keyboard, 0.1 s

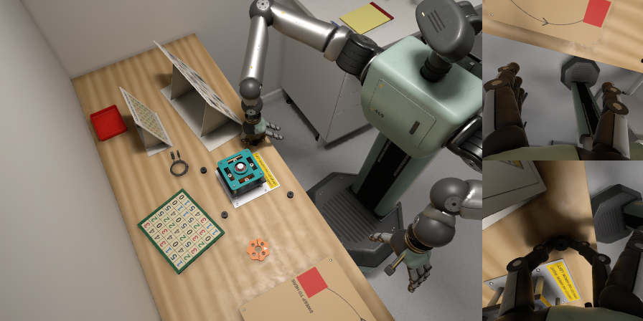R 13 1202 812, 5 100 1, 97 -5 23, 21, tips 0 -23 145, 23 104 128, 0 16 147, -23 103 129. L 367 945 256, 0 100 0, -60 0 80, 126, tips 0 76 145, 23 -74 147, 0 -74 147, -23 -74 147. Base. Camera 1222, -3 86 51, 100 4 0

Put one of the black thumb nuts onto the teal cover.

R> x16 middle 0 -1 0 ring 0 0 1
